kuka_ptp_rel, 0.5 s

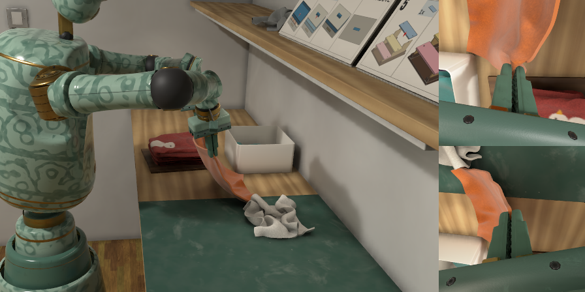R joints 116 40 -109 113 -110 76 -51, 495 -127 192, 18 18 -97, -96 -19 -21, 2. L joints 88 31 -74 109 111 -115 9, 502 94 190, 20 -10 -97, -95 21 -22, 3. Torso joints 272. Base. Camera 219 -1402 693, 21 91 -35, 98 -21 5

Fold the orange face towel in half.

R: PTP_REL {A1 6.51, A2 6.60, A3 3.62, A4 12.20, A5 1.05, A6 5.40, A7 9.11}
R: GRIP(0.0)
L: PTP_REL {A1 8.24, A2 4.47, A3 -0.71, A4 12.56, A5 8.40, A6 0.80, A7 15.71}
L: GRIP(0.0)
